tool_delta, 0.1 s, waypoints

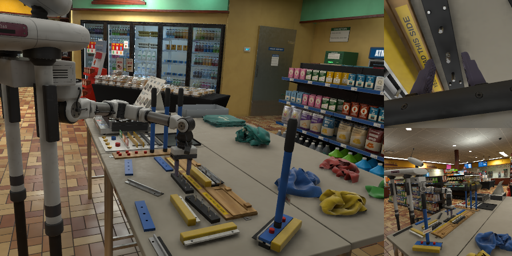R -9 526 1295, -1 100 0, -92 -1 -39, 45. Base. Camera 583, 2 24 97, 100 -6 0

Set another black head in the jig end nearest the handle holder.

R500500538501500500500 B500501500
